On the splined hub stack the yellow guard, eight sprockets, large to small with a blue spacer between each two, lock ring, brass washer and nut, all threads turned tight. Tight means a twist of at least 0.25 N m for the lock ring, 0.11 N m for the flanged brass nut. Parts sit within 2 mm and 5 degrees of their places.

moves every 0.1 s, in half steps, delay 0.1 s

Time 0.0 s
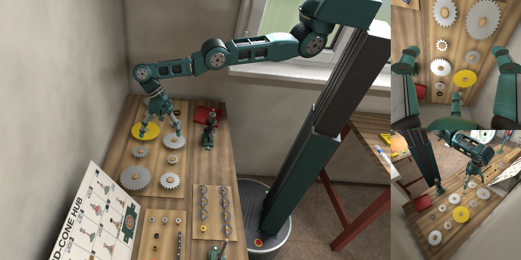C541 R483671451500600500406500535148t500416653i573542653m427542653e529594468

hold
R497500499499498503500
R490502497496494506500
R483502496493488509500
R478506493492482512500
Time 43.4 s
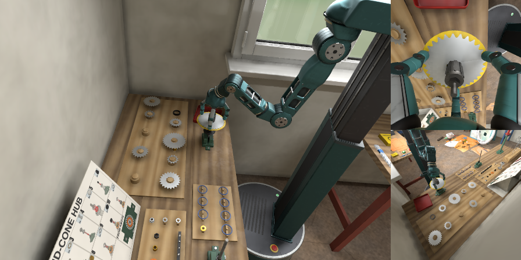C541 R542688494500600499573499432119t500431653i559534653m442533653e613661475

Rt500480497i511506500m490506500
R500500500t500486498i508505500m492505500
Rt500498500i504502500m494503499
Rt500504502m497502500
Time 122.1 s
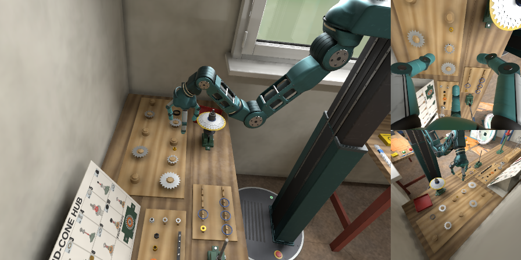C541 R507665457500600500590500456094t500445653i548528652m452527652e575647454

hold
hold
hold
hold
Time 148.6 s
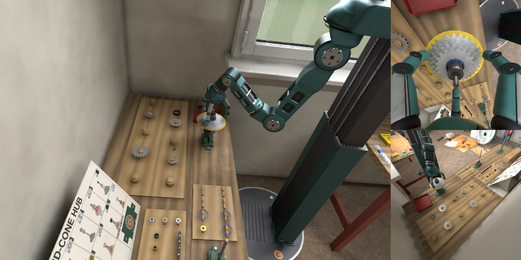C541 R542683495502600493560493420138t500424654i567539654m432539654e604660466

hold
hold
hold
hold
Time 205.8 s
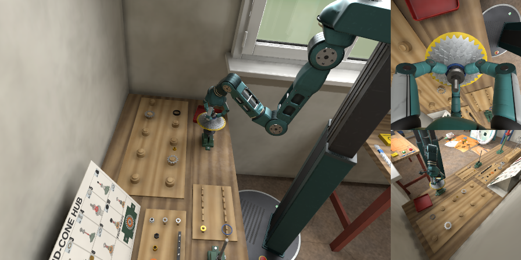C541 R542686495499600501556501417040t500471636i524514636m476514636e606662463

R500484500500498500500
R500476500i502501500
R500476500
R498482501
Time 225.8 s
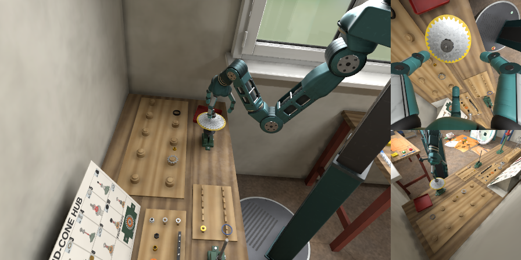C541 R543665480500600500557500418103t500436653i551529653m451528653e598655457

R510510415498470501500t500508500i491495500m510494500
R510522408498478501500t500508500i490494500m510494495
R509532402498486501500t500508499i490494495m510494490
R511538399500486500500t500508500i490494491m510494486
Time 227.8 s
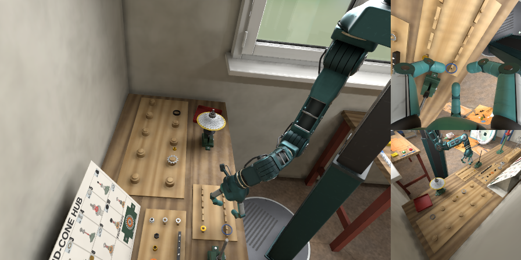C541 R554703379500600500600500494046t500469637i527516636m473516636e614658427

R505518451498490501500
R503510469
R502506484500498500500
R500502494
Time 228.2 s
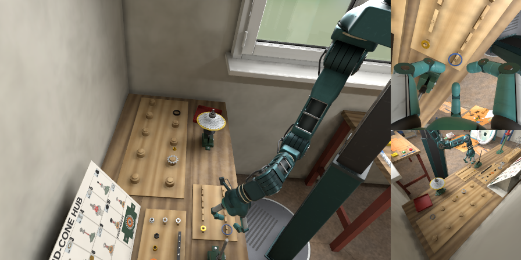C541 R555706372500600500600500499046t500469637i527516636m473516636e613656423

R499500498
hold
hold
hold
R500516500500498500500
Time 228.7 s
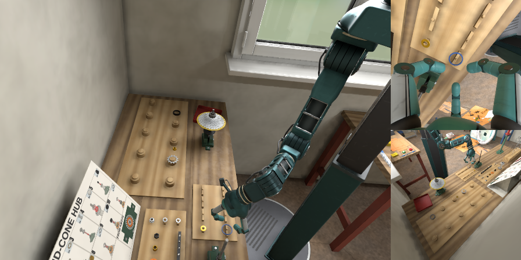C541 R555706371500600500600500499046t500469637i527516636m473516636e612656423

R500534500
R502556499
R501568497498498501500
R501564497
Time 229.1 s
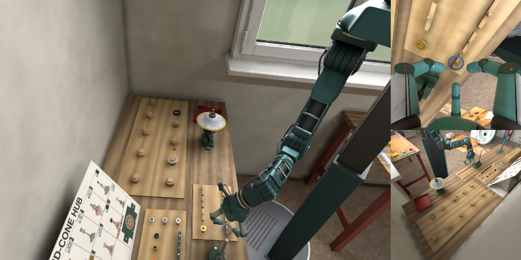C541 R555716371500600500600500500046t500469637i527516636m473516636e613656423

R500548500
R500526500
R500512500
R500504500
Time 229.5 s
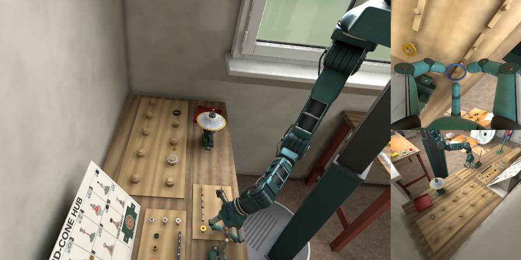C541 R555723371500600499600500501046t500469637i527516636m473516636e612656423

hold
hold
Rt500504499i495497500m504497500
Rt500510499i490495500m509495500
Rt500512499i490494500m510494500
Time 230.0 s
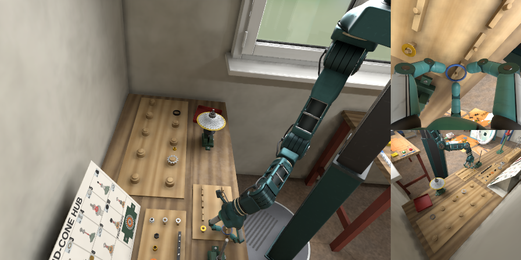C541 R555723371500600499600500501042t500471637i525515636m474515636e612656423

Rt500505500i495497500m505497500
Rt500501498i496498497m504498497
Ri495497495
Rt500501497m504498496
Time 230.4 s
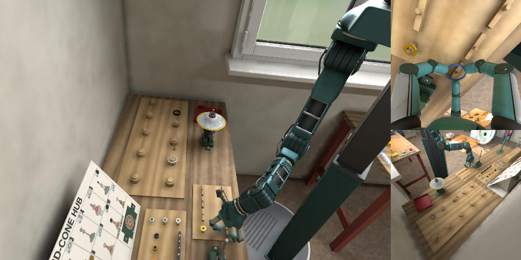C541 R555723371500600499600500501036t500474637i523513637m477513637e612656423

hold
Rm505497497
Rt500503499i494497497m506497497
Ri493496497m507496497
R500496500t500504498i493496496m507496496
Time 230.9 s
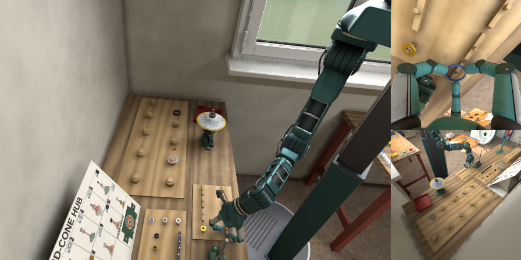C541 R555723371500600499600500501037t500474636i523513636m477513636e612656423

R500486500i492496496m508496496
R499468503t500505498i491495495m509495495
R498450507500502500500t500505497
R497438525500504500500t500506497i490494494m510494494
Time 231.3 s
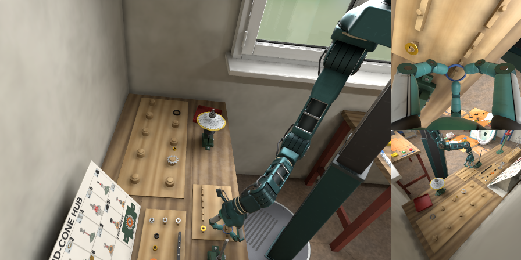C541 R555719371500600499600500501036t500474636i523513636m477513636e613656424

R494432552500508500500
R492438578501512497500
R490450596501516497500
R490460602502518499500
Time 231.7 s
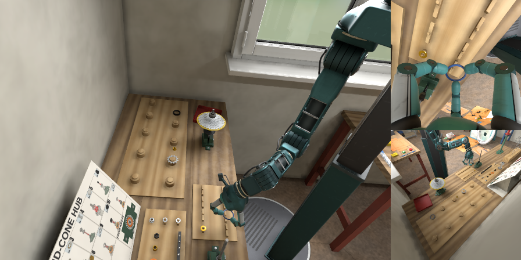C541 R553706383500600499600500494036t500474636i523513636m477513636e616659432

R489464605500520500500
R489464605500522500500
R489464605502524499500
R488462603502524499500
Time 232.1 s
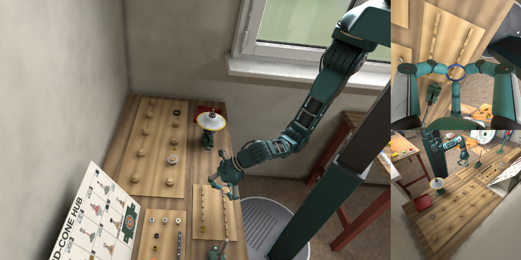C541 R551698405500600498598500479036t500474636i523513636m477513636e619661440

R488462603502526499500
R488464603502526499500
R488464603502526499500
R488464603502528499500
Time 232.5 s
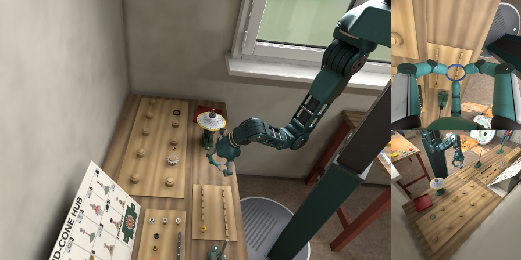C541 R549690426500600498592499462036t500474636i523513636m477513636e619661444

R488462603502528499500
R488462603502528499500
R487462606502528499500
R487464606503528501500
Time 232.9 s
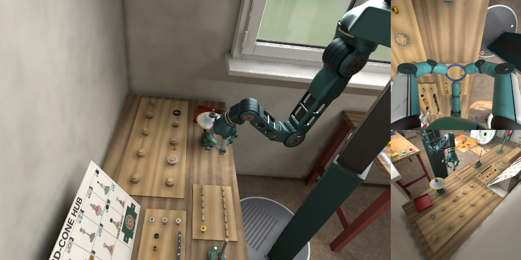C541 R547682447500600498583499444036t500474636i523513636m477513636e615661447

R488464603503528501500
R488462603502526499500
R486462604502524499500
R487468606502524499500
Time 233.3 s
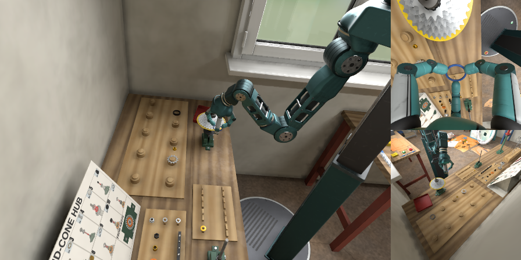C541 R544675469500600499571499429036t500474636i523513636m477513636e606658453

R489476605502524499500
R490494596502520499500
R492520580502516499500
R495538553502512499500
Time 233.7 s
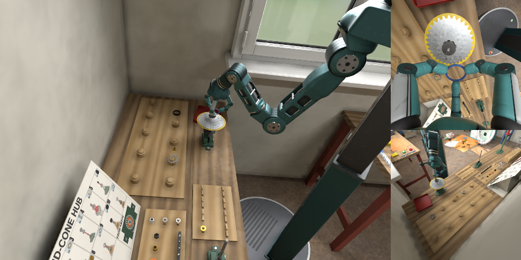C541 R542672490500600499559499419036t500474636i523513636m477513636e600656461

R497542527
R498534507
R498522501
R499510498501500502500
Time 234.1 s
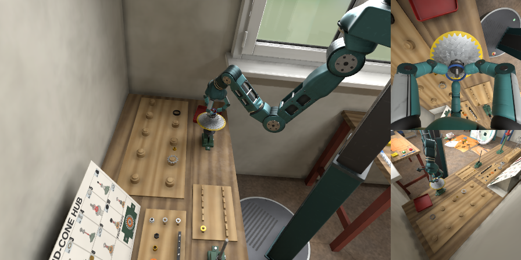C541 R541679495501600499556499417036t500474636i523513636m477513636e602656461

R500504500
hold
hold
hold
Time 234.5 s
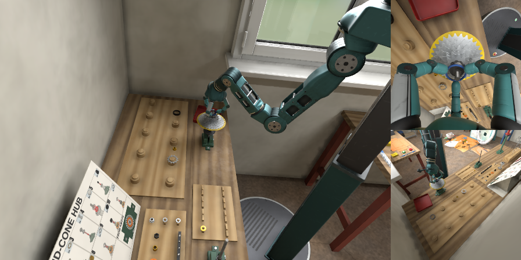C541 R541680495500600499556500417036t500474636i523513636m477513636e604657461

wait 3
R503500501494500502500
R505504502485500506500
R505508502482502509500
R503510503486502508500
R503510501491500505500
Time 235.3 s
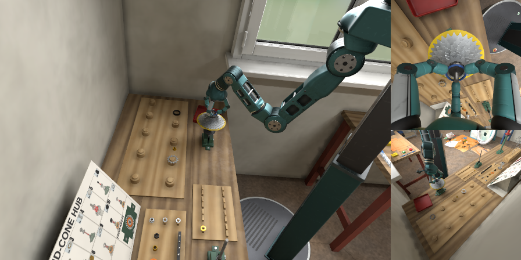C541 R542681495495599490555494417036t500474636i523513636m477513636e605657463

R503510501i489495493m511495494
R501508502
hold
R501504502
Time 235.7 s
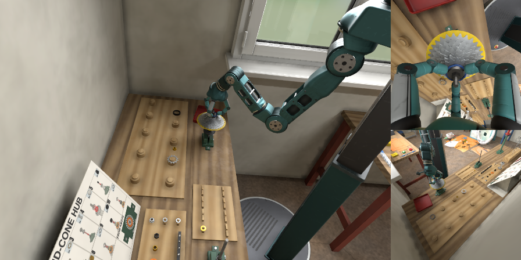C541 R542683496494599488555493417036t500474636i523513636m477513636e606657463

hold
hold
R500502500
R499502498
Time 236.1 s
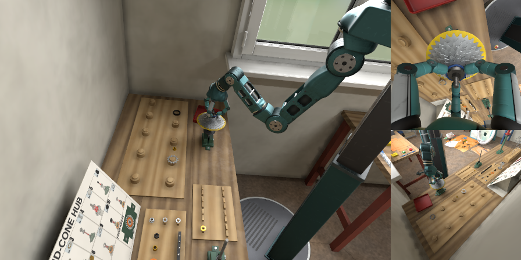C541 R542683496494599488555493417036t500474636i523513636m477513636e606658463

R499502496
R499500496503500497500
R499500496509500495500
R499500498510500494500
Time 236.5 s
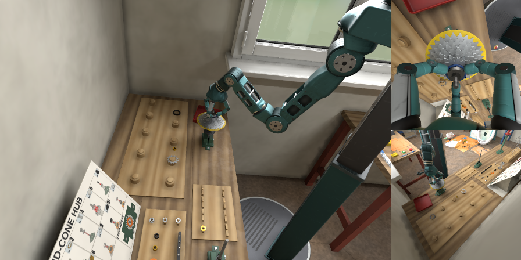C541 R542683495496599491555494417036t500474636i523513636m477513636e606657462

R499502498511500496500
R499504498509500496500
R500506500506500498500
R501508502
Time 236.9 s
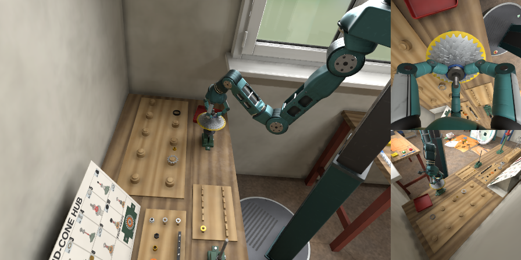C541 R542684495499600497555498417036t500474636i523513636m477513636e606658460

hold
hold
hold
R501498502500502500500t500503498i493497496m507497496
Rt500501500i499499500m501499500
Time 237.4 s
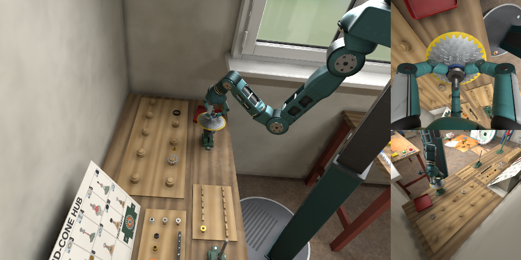C541 R542685495499600497555498416036t500474636i523513636m477513636e606658460

Rt500499500i501500500m499500500
R500500500500498500500t500498500i502501500m499501500
R500500500500500500500t500497500i503502500m498501500
R500498500t500496500i504502500m497502500
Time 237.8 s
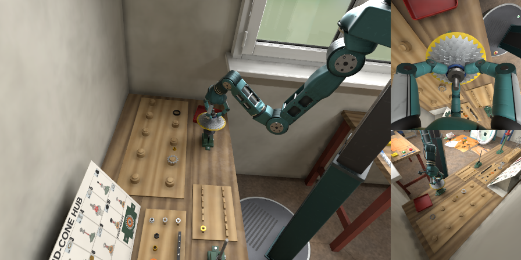C541 R542685495499600497555498416039t500473636i524514636m476514636e606658460

R500492500t500496500
R500484500500498500500i502501500
R500478500m499501500
R500474500
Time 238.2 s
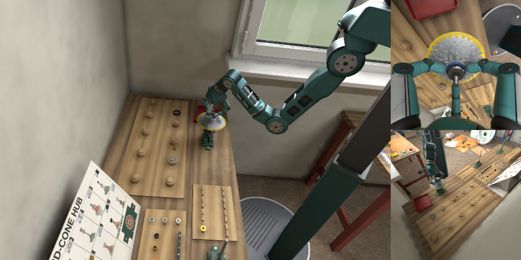C541 R542682495499600497555498417046t500468636i527516636m473516636e605657461

R500482500
R500492500
hold
hold
Rt500498502i502501502m498501502
